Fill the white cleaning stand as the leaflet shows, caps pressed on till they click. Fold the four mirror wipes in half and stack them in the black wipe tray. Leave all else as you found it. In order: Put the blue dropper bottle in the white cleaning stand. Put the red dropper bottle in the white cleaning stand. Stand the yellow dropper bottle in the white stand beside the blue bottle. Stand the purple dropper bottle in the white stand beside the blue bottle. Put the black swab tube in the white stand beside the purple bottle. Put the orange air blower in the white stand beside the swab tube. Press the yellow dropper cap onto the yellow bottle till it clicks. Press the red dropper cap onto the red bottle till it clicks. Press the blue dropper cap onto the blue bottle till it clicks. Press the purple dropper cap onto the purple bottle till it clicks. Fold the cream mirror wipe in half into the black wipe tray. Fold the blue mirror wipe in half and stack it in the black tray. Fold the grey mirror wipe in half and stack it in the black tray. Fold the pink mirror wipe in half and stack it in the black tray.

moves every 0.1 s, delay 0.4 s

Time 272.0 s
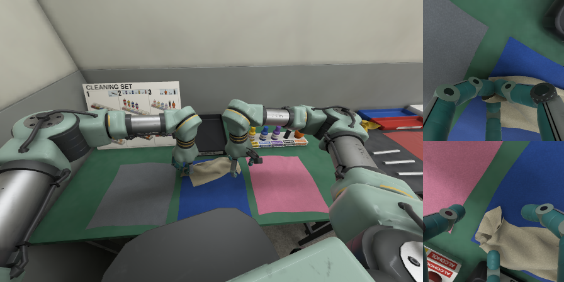C544 R527616337514599502401514494075t500454646i539523646m461523646e589563331 L472621334486599499542507591000t500508643i505497642m492495642e419550302 E483543

R504499508511514503500
R503500507512514503500
R502500505512514503500
R502501503511514502500
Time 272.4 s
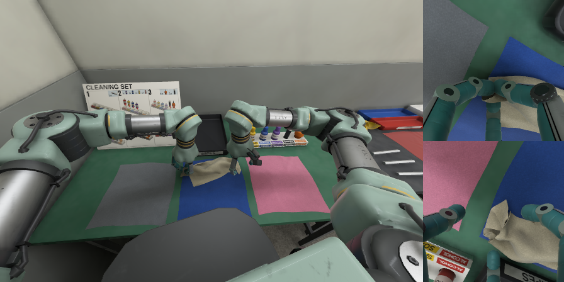C544 R528616340512599510401511507075t500454646i539523646m461523646e591564330 L472621334486599499542507591000t500508643i505497642m492495642e419550302 E483543

R501502501509512502500
R500504500507508501500
R499507500504505501500
R500510499
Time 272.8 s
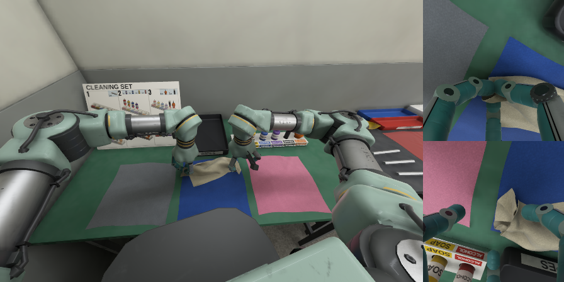C544 R531616344511597522404505526075t500454646i539523646m460523646e594564330 L474620335486599499542507590000t500508643i505497642m492495642e421549303 E483543

R500509499
R500507499
hold
hold
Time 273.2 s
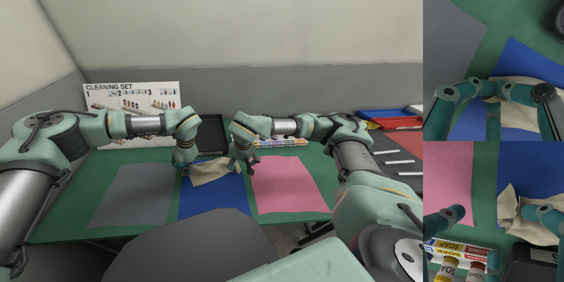C544 R530619344512595528406501535075t500454646i539523646m460523646e592567329 L472621334486599499542507591000t500508643i505497642m492495642e419550302 E483543

R499499499
hold
Ri501500501
Ri501501501
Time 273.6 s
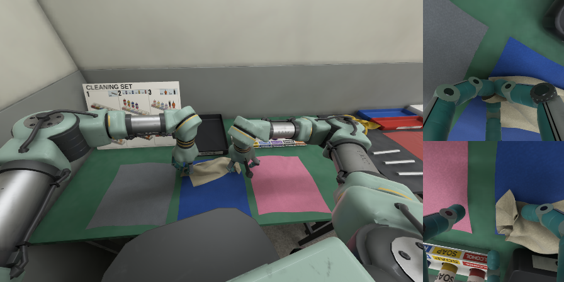C544 R531621345512595528407501536075t500454646i539523646m460523646e594568329 L474620335486599499542507590000t500508643i505497642m492495642e421549303 E483543

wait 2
R499499497500499499500 L500499497
R499499495500497499500i502501500 L500499496
R499499492500495498500 L500499494
R499499490499494498500 L499498492
R498499487499493498500 L500498490
R498499486498492498500i503501500 L500498489
R497499485498491497500 L500499489
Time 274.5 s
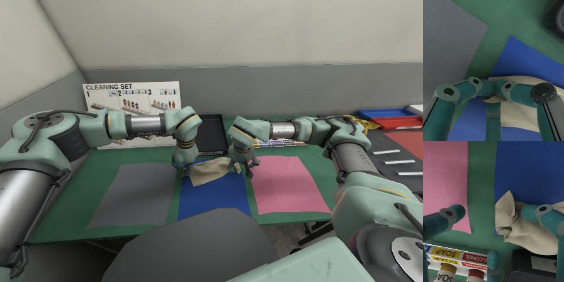C544 R531620344512595528406501534075t500454646i538523647m460523646e594568329 L474621335486599499542507590000t500508643i505497642m492495642e420549303 E483543

R498499486498491497500i504500501 L500499489
R497499486498491497500 L500499489
R497499486498492497500 L500499489
R497499485497492497500 L500499489
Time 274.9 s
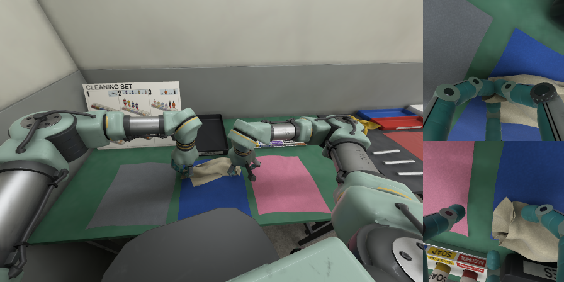C544 R529621339511595528403504525075t500454646i539523646m460523646e592568329 L473621330486599499542507591000t500508643i505497642m492495642e418550301 E483543

R497499485496492498500 L500499489
R498500485495492498500i505501500 L500499488
R498500486495492498500 L500498488
R497500486495493497500 L500498488
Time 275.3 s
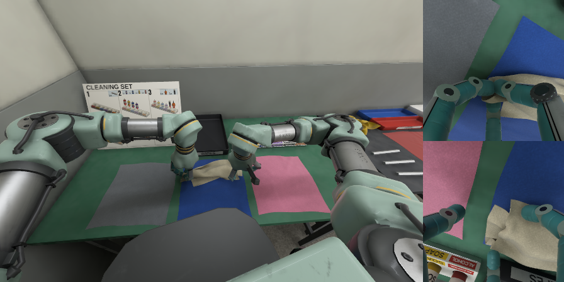C544 R529621334512596527401508515075t500454646i539523647m460523646e590567330 L473621327486599499542507591000t500508643i505497642m492495642e417550301 E483543

R497500486496493498500 L500499489
R497500487496493498500 L500499489
R497501489496494498500 L500499490e497505499
R498500492497495498500i502500500 L500499492
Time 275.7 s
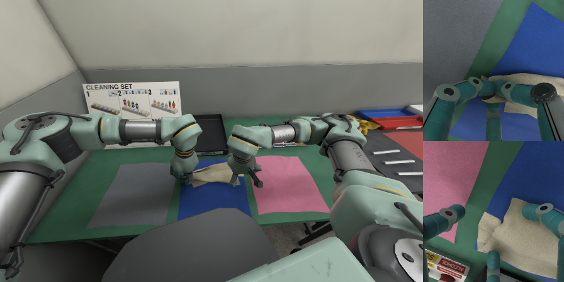C544 R528622330512597522401511504076t500454646i540523647m460523646e589567331 L473621323486599499542507591000t500508643i505497642m492495642e416550301 E483543

R499500494498497499500 L500499494
R499499496i503501501
hold
Ri502501501
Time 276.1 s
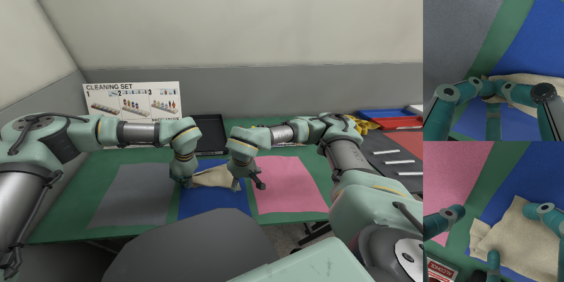C544 R527622325512598518401513496076t500454646i541523646m460523646e587568331 L473621320486599499542507591000t500508643i505497642m492495642e415551300 E483543

hold
hold
R500501499498500500500i502502500
R500502499495500499500
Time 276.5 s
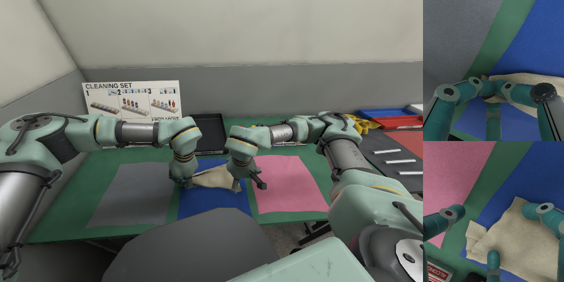C542 R525618326513598517401514495076t500454646i540522647m460523646e585564333 L472617322486599499543507590000t500508643i505497642m492495642e413548304 E483543

R500502500493500499500
R499502500492501499500
R499503500492501500500
R500502500492501500500i503502501
R500501499
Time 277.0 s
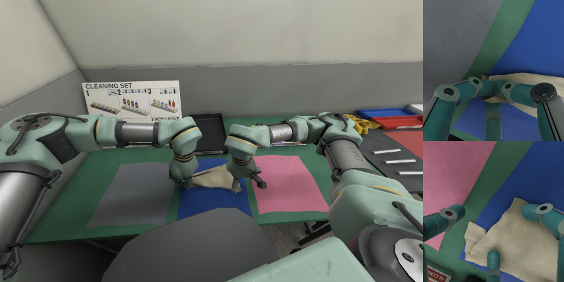C542 R525619326513598512401514494075t500454646i539523646m460523646e586565333 L472617322486599499543507590000t500508643i505497642m492495642e413548304 E483543

hold
hold
hold
R499500498500500499500t500508500i493496500m507496500
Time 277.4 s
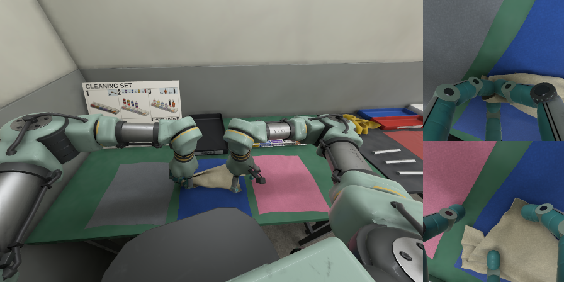C542 R525620326513599502401513494076t500454646i540523647m461523646e587566332 L472617322486599499543507590000t500508643i505497642m492495642e413548304 E483543

R498501497t500512500i490494500m510494500
Rt500512500i490494500m510494500
R498501497t500512500i489494500m510494500
R498500497t500512500i489494500m510494500
R498500497t500507500i489494500m510494500
R498500497t500505500i495497500m505498500
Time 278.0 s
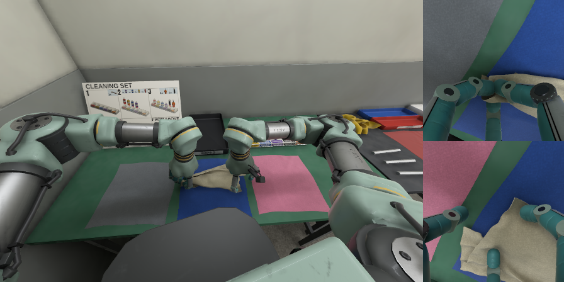C542 R525620326514599501401514494061t500463647i534520647m467519647e586566332 L472617322486599499543507590000t500508643i505497642m492495642e413548304 E483543

R498500497i495498500m504498500
R497500497t500505499i494497498m506497498
R497500497t500501500i498499500m502499500
R497500497t500505499i494497498m506497498
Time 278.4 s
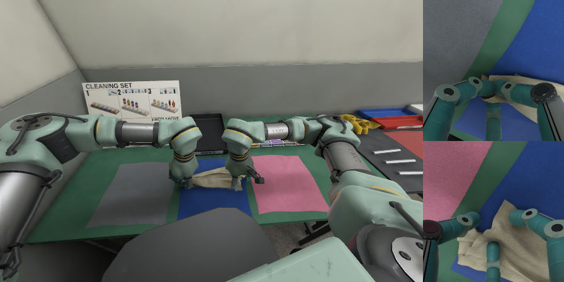C542 R524620325514599501401514494035t500475646i523513647m477513647e585567333 L472617322486599499543507590000t500508643i505497642m492495642e413548304 E483543

R497499496t500499501i501501501m499501501
hold
R498499496
R498500497t500499500i503502501m498503502
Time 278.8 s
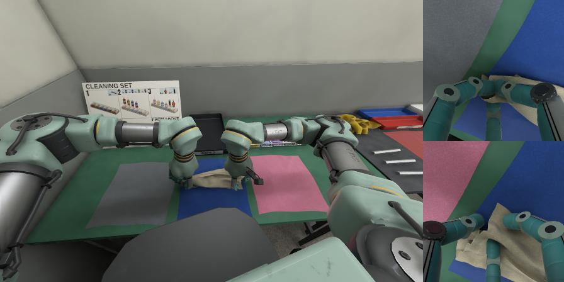C542 R524620325514599502401514494027t500479646i518510646m481510646e584567333 L472617322486599499543507590000t500508643i505497642m492495642e413548304 E483543

R497500497i503502501
R498500497499500500500
Ri503502501
Ri503502501m499504501
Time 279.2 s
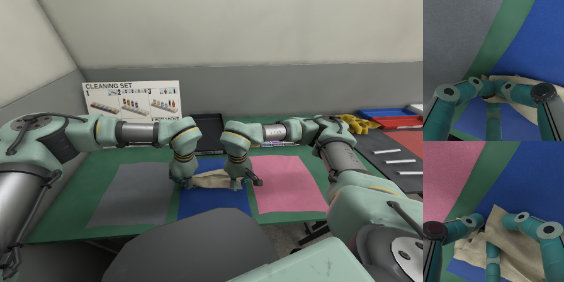C542 R523620324514599502401514494027t500478647i518510646m481510646e584567333 L472617322486599499543507590000t500508643i505497642m492495642e413548304 E483543

hold
Ri502502501m499505501
hold
Rm499505501
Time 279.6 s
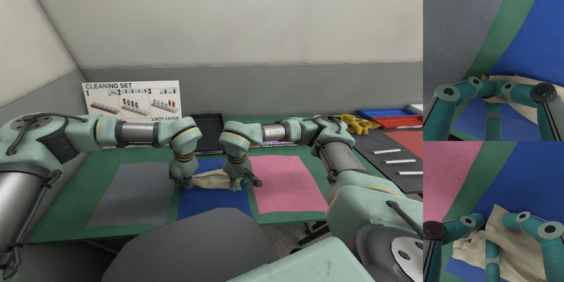C542 R523620323514599501401514494029t500478647i520511646m480510647e583568333 L472617322486599499543507590000t500508643i505497642m492495642e413548304 E483543

Rm499505501
Rm499505501
Rm499505501
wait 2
R499498499
R499497499
R499496499
Ri499500500
Ri499499500m499500501
Rm500497500
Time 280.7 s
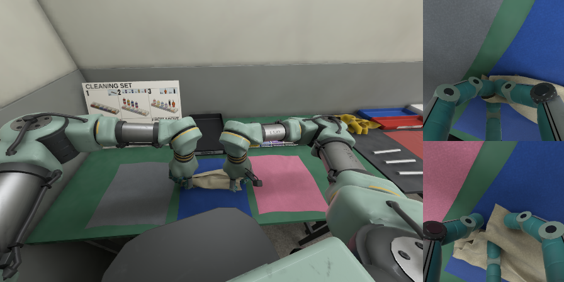C542 R523620323514599501401514494031t500478647i521512647m480513647e583567333 L472617322486599499543507590000t500508643i505497642m492495642e413548304 E483543

Rm501497499
Rm501497499
hold
hold
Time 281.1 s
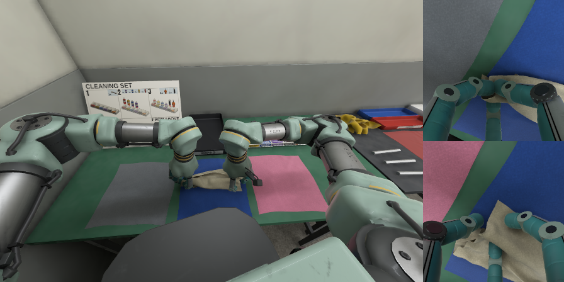C542 R523619323514599501401514494031t500478647i520512647m479514648e583567333 L472617322486599499543507590000t500508643i505497642m492495642e413548304 E483543

R499499499t500505500i495497500m505497500
R498499499
R497499499t500505500i494497500m505497500
R496499499t500505500i494497500m505497500
R496499499t500505500i494497500m505497500
R496499499t500505500i494496499m505497500
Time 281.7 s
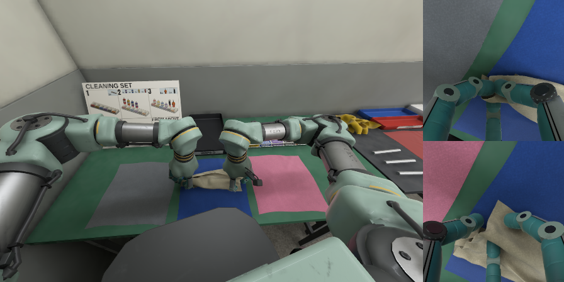C542 R522619323514599501401514494025t500480647i518510647m482510647e583567333 L472617322486599499543507590000t500508643i505497642m492495642e413548304 E483543

Rt500505500i494496499m505497499
Rt500506500i494496499m506497500
Rt500505500i495497500m505497500
Rt500506500i495497500m505497500
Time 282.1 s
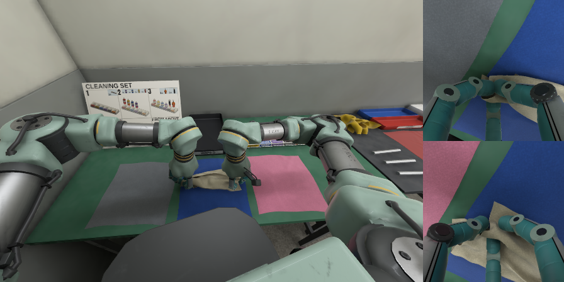C542 R521620323514599501401514494011t500486647i511507648m488507647e582567334 L472617322486599499543507590000t500508643i505497642m492495642e413548304 E483543

Rt500507499i493496499m507496499
Rt500504498i497498498m508496498
Rt500510495i488493493m511494494
Rt500521489i475485483m524487483
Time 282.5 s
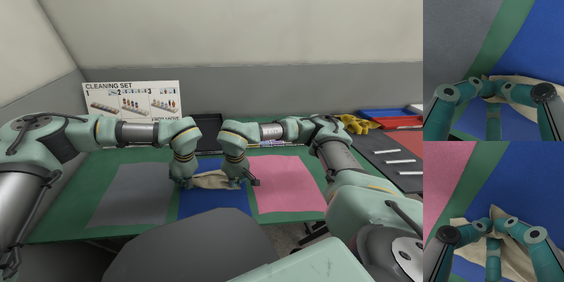C542 R521620323514599501401514494003t500490648i508505648m492505648e581567334 L472617322486599499543507590000t500508643i505497642m492495642e413548304 E483543

Rt500529481i465480470m533481470
Rt500532478i463478466m536479466
hold
Rm535480467
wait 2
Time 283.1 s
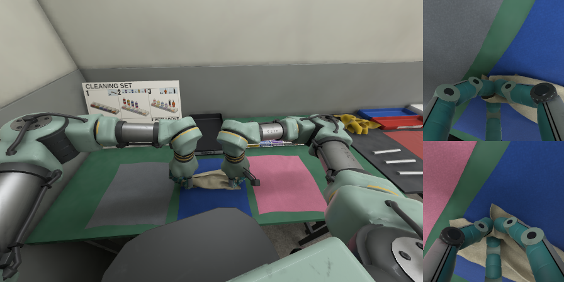C542 R521620323514599501401514494000t500492648i507504649m493504649e581567334 L472617322486599499543507590000t500508643i505497642m492495642e413548304 E483543

R499495499501502500500 L499499499500502500500
R499492500501503500500 L499499500500503500500
R499490501 L499496501500503500500
R499489502 L500492501
R499487503 L500488502
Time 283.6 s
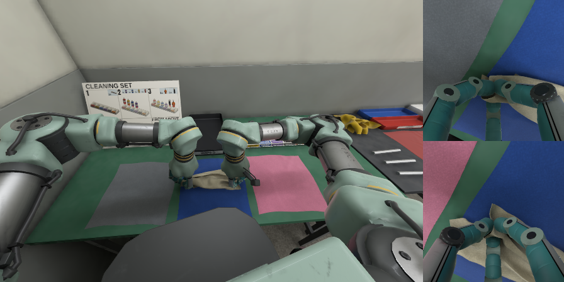C542 R521620323514599501401514494000t500492649i507504649m493504649e581567334 L472617322486599499543507590000t500508643i505497642m492495642e413548304 E483543

R499485503 L500485502
R499483504 L499483503500499500500
R500482505500499500500 L499482504
R499481506 L499482504500499500500
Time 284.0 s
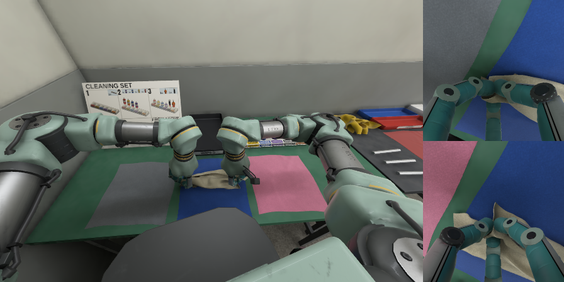C542 R521617324514599501401514496000t500492649i507504649m493504649e581565334 L472616322486599499546507589000t500508643i505497642m492495642e413546304 E483543

R499481505 L499481504
R499481505500499499500 L499481504501499500500
R499481505 L499481504
R499482505 L499482504500499500500
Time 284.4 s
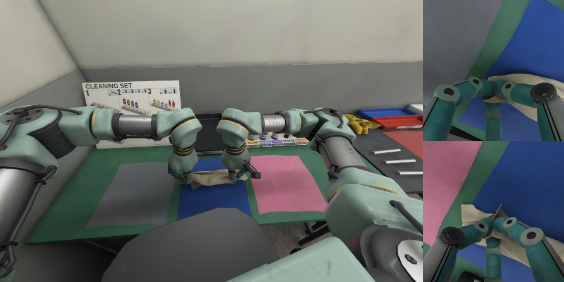C542 R521611326513599501401514496000t500492649i507504649m493504649e581561335 L472611324486599499545507589000t500508643i505497642m492495642e414542303 E483543

R499483504500499500500 L499484503500499500500
R499485503 L499486502
R500488503 L499488502
R500491502 L499490501
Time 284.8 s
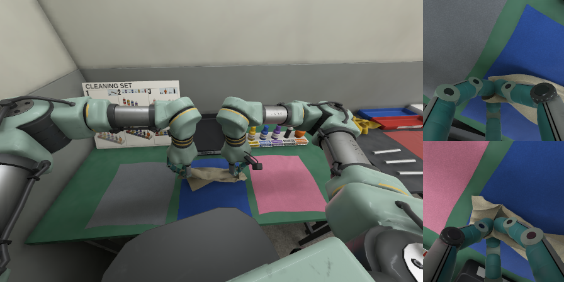C542 R521605328514599501401514495000t500492648i507504649m493504649e581556335 L471604326486599500544507589000t500508643i505497642m492495642e414537303 E483543

R500493501 L499493500
R499495500
hold
L500498499
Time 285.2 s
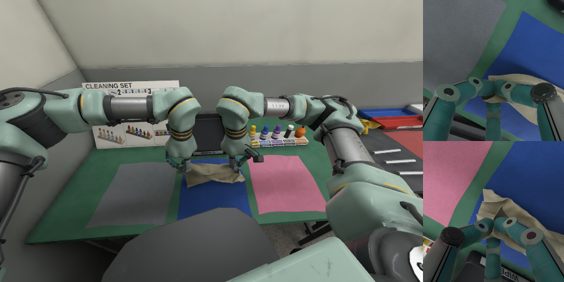C542 R521600330514599501401514494000t500492648i507504649m493504649e581553335 L471600327486599499544507590000t500508643i505497642m492495642e414534302 E483543

hold
hold
hold
L499499499
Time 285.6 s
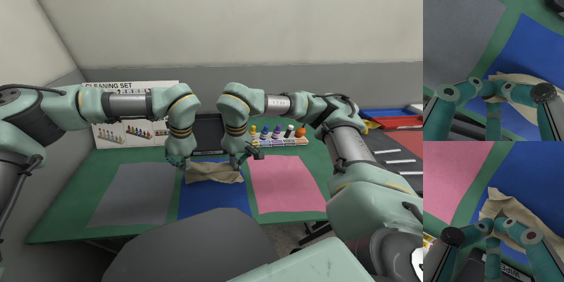C542 R521599331514599501401514494000t500492649i507504649m493504649e581552335 L471599327486599499544507590000t500508643i505497642m492495642e414534302 E483543

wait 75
R499497500 L499497499
R499495501 L499494501
R499491503 L499491503
R499488504 L499488504
R499484506 L499485506
R499482508 L499482508
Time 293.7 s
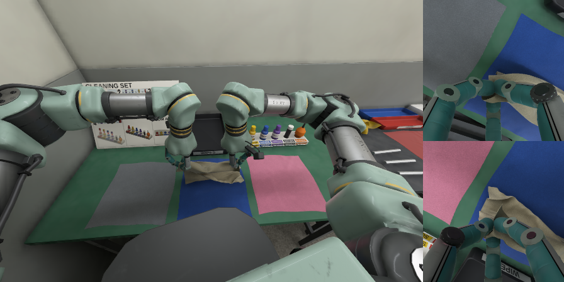C542 R521598331514599501401514494000t500492648i507504649m493504649e581551335 L471598328486599499544507590000t500508643i505497642m492495642e414533302 E483543

R499479510 L499479510
R499477510 L499477511
R499476511 L498476511
R499476511 L498476511
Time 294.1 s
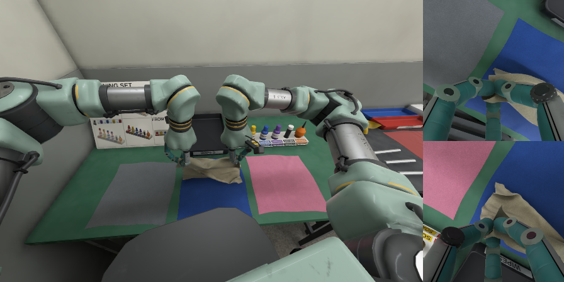C542 R520594333514599501401514494000t500492648i507504649m493504649e581548335 L471594330486599499544507590000t500508643i505497642m492495642e415530302 E483543

R499476511 L498476511
R499476511 L499476511
R499476511 L499477511
R499477511 L499477511
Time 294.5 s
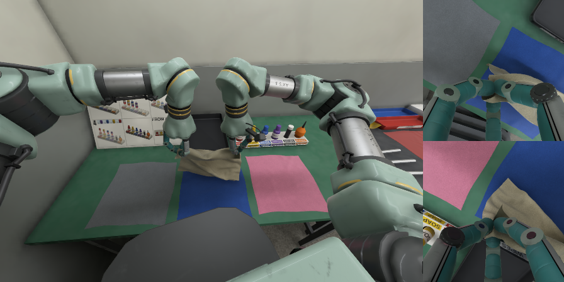C542 R520586338514599501401514494000t500492648i507504649m493504649e580542335 L471586335486599499544507590000t500508643i505497642m492495642e417524301 E483543

R499478511 L498478510
R498479510 L498479509
R498481508 L498482508
R499484506 L499484506
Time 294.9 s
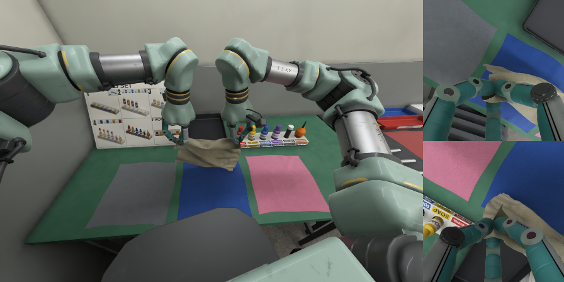C542 R520578342514599501401514494000t500492648i507504649m493504649e580535334 L471578339486599499544507590000t500508643i505497642m492495642e421519300 E483543

R499488504 L499488504
R499491503 L499491503
L499495501
hold
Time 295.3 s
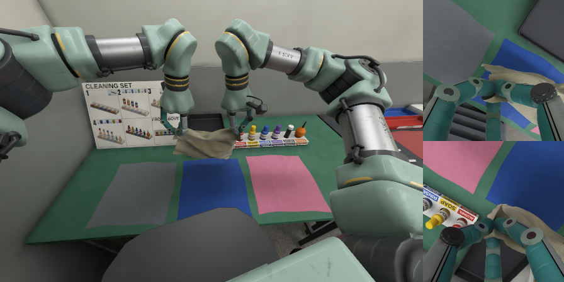C542 R520572346514599501401514494000t500492648i507504649m493504649e579530333 L470572343486599499544507590000t500508643i505497642m492495642e423515299 E483543

hold
hold
hold
hold
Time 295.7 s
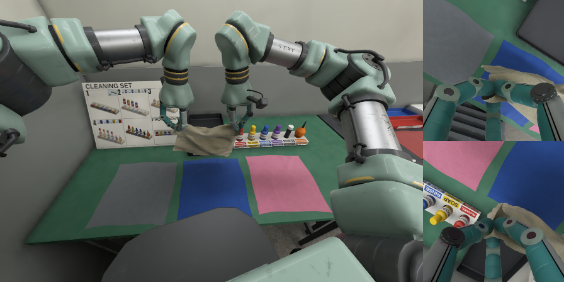C542 R520570347514599501401514494000t500492648i507504649m493504649e578528333 L470570344486599499544507590000t500508643i505497642m492495642e424514298 E483543

hold
hold
hold
hold
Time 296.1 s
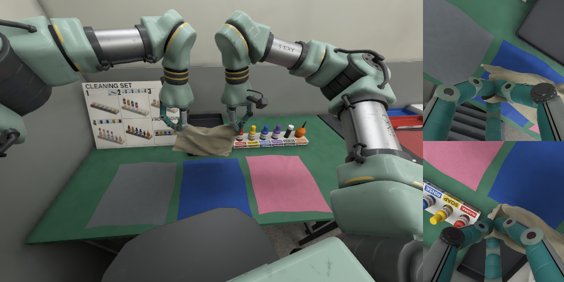C542 R520570347514599501401514494000t500492648i507504649m493504649e578528333 L470570344486599499544507590000t500508643i505497642m492495642e424514298 E483543

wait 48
R500499501 L499500501
R499501504 L499501504
R499503509 L499503509
R498505513 L499505513
R498508517 L499508517
R498510519 L498510519
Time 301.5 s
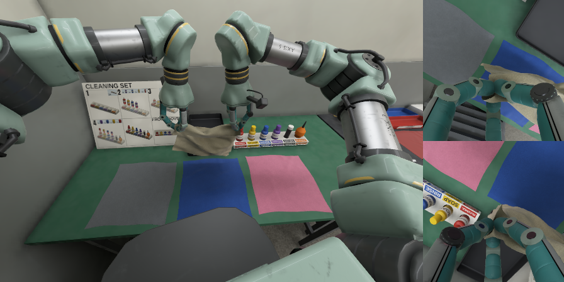C542 R520570347514599501401514494000t500492648i507504649m493504649e578528333 L470570344486599499544507590000t500508643i505497642m492495642e425514299 E483543

R498512519 L498512519
R499513516 L498513516
R499514510 L500514511
R500515504 L500515506
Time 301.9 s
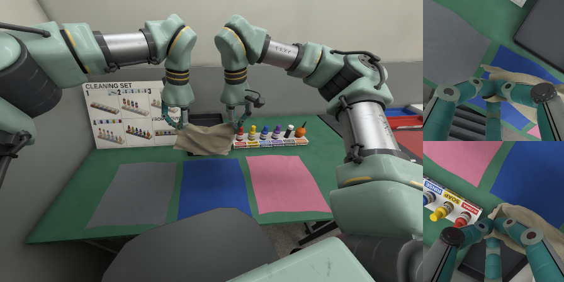C542 R519572352514599501401514494000t500492648i507504649m493504649e577530334 L470572349486599499544507590000t500508643i505497642m492495642e428516300 E483543

R500515497501503500500 L500516502500503500500
R501516492501506500500 L500517501500506500500
R501518487502509500500 L501518501499509500500
R501519483502511500500 L502519501499510499500
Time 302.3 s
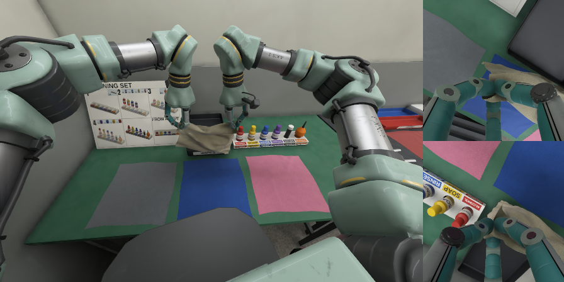C542 R519578358514599501401514494000t500492648i507504649m493504649e576533335 L470577355486599499544507590000t500508643i505497642m492495642e431520302 E483543

R501520480502512501500 L503520501499512499500
R501520478501513501500 L503520501499513499500
R500519477501513500500 L503520499498513500500e502518506
R500519477501512500500 L503519498498512500500
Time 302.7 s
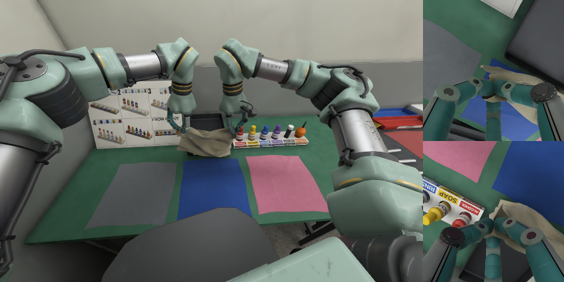C542 R520584356514599501401514502000t500492648i507504649m493504649e578539335 L470584356486599499550508586000t500508643i505497642m492495642e431524304 E483543

R499518479501510500500 L503518495499510500500
R500519481501508500500 L503518494499508500500
R500517482501505500500 L502517491500505500500
R500516483501503500500 L502516489500504500500
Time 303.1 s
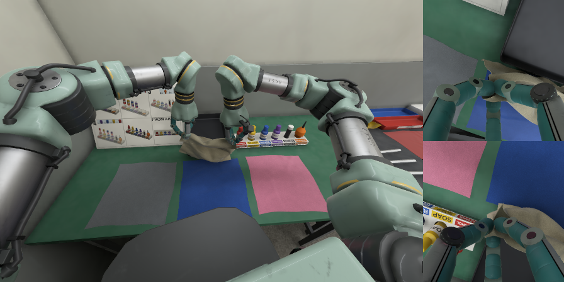C542 R520592348514599501402514517000t500492648i507504649m493504649e580546335 L471591357486599499563509577000t500508643i505497642m492495642e431530306 E483543

R500515483500502500500 L501516486
R500515482500502500500 L501515485500502500500
R501515481500502500500 L501515484
R501515480 L501515482499502500500
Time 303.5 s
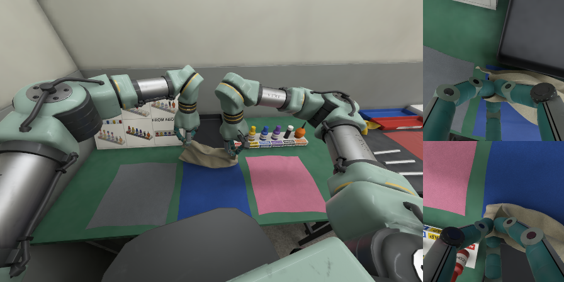C544 R522602340514599501404513525000t500492648i507504649m493504649e582556334 L474602352486599499569510572000t500508643i505497642m492495642e432537303 E483543

R501514479500502500500 L501515481
R501514478 L501514480
R501513477 L501513479500501499500
R501513476500501500500 L501513478
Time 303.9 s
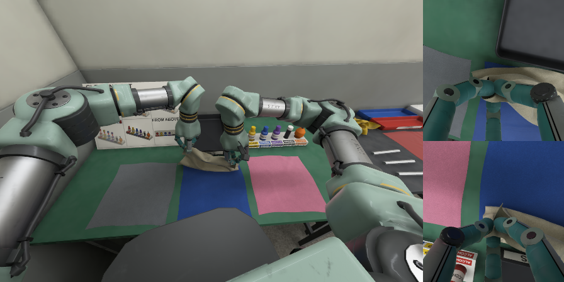C544 R522608334514599501405513527000t500492648i507504649m493504649e583561334 L475608348486599500570510570000t500508643i505497642m492495642e428540303 E483543

R501512476 L501512478
R501511477 L501511478
R500509480 L501509480
R500507483 L501508483
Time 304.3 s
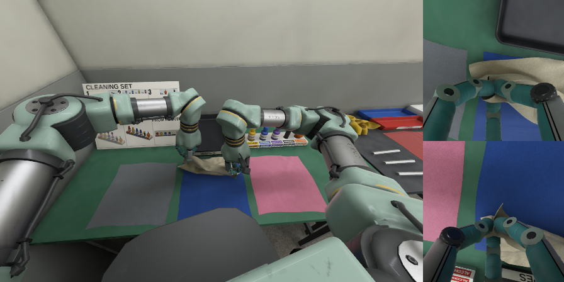C544 R523614326514599501405513529000t500492648i507504649m493504649e583566333 L475613341486599499572510569000t500508643i505497642m492495642e425544303 E483543

R500505487 L500505487
R500503490 L500503490
hold
L500500497
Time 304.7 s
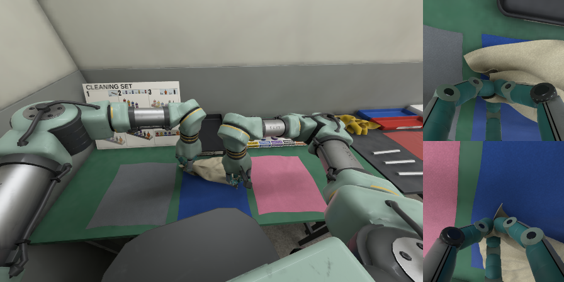C544 R523618319514599501405513529000t500492648i507504649m493504649e582570333 L476618334487599499572510569000t500508643i505497642m492495642e422546302 E483543

hold
hold
hold
hold
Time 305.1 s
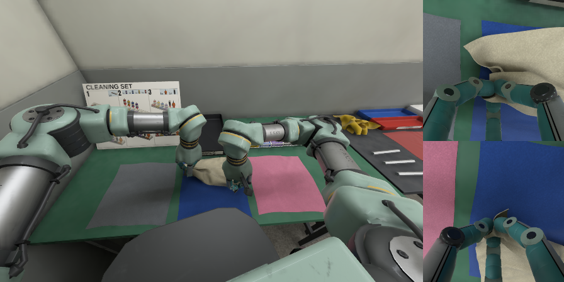C544 R523619316514599501405513529000t500492648i507504649m493504649e582572333 L476619331487599499572510569000t500508643i505497642m492495642e422547302 E483543

hold
Rt500524484i470483475m528484475 Lt500488492i485509488m517510488
Rt500504493i490495490m508495490 Lt500501499i499501498m503502498
Rt500488498i509505497m490506497 Lt500514503i513493504m490494503
Rt500484499i514508498m486508499 Lt500516504i516490505m487492504
Rt500483501i516509500m484510501 Lt500514504i516490505m486491505
Rt500492500i509506501m491505501 Lt500506501i508495502m493496502
Rt500498501i503502501m497502501 Lt500501500i502499501m498499501
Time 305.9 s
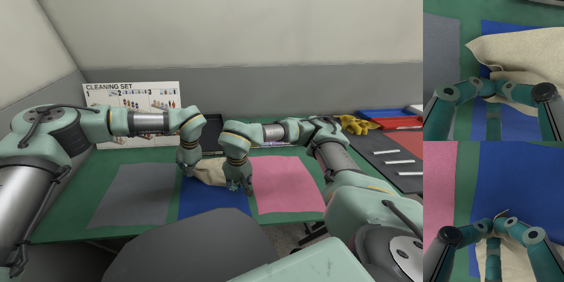C544 R523619316514599501405513529003t500490645i508504646m492504645e582572333 L476619331487599499572510569004t500511643i508497642m491495642e422547302 E483543

hold
Rt500501500i499499500
hold
hold
